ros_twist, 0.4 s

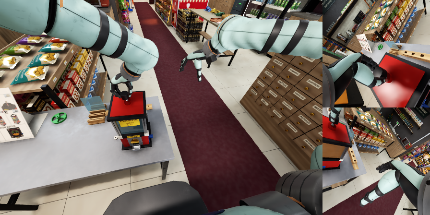R 510 -233 381, 0 0 -100, 87 50 0, 81, tips 13 -10 103, 18 89 104, 3 90 105. L 479 49 342, 0 0 -100, -36 -93 0, 23, tips 13 -21 104, 17 -58 105, 3 -56 105. Base. Head -12 45. Camera 109 -19 667, 64 -15 -76, -21 -98 1

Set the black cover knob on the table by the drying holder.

right_twist: {linear: {x: 0.000, y: 0.000, z: 0.000}, angular: {x: 0.00, y: 0.00, z: 0.00}}
right_gripper: {position: 0.081}
right_thumb: {thumb_x: 0.000, thumb_y: 0.000, thumb_z: 0.000}
right_index: {index_x: 0.000, index_y: 0.000, index_z: 0.000}
right_middle: {middle_x: 0.000, middle_y: 0.000, middle_z: 0.000}
left_twist: {linear: {x: -0.002, y: 0.001, z: 0.025}, angular: {x: 0.00, y: 0.00, z: -0.15}}
left_gripper: {position: 0.009}
left_thumb: {thumb_x: 0.000, thumb_y: 0.000, thumb_z: 0.000}
left_index: {index_x: 0.000, index_y: 0.000, index_z: 0.000}
left_middle: {middle_x: 0.000, middle_y: 0.000, middle_z: 0.000}
cmd_vel: {linear: {x: 0.000, y: 0.000}, angular: {z: 0.000}}
head: {pan: 0.00, tilt: 0.00}
